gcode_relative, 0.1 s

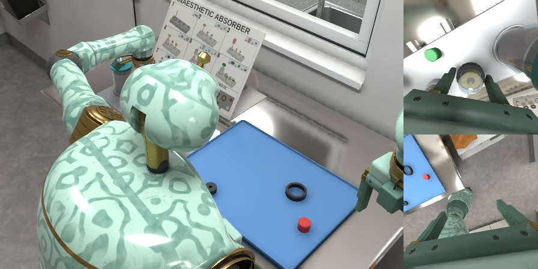R 331 -279 361, 0 0 -100, -5 -100 0, 110. L 382 637 65, 0 0 -100, 51 86 0, 64. Base. Camera -208 -497 993, 44 61 -66, 81 -58 0

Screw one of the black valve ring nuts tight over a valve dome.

T2 G91 G1 X0.0 Y0.0 Z0.0 A0.0 B0.0 C0.0 S45.3
